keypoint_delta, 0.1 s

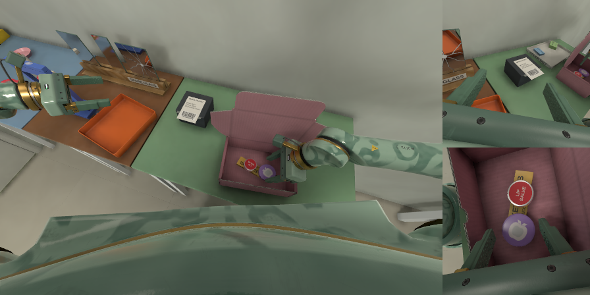R 162 512 168, -39 92 6, 18 1 98, 68. L -349 351 352, 82 35 46, 49 0 -87, 90. Base. Camera 577, 0 90 43, 100 0 0

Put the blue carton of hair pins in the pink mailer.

R519470498498499501498500501 L500500500 B500500500
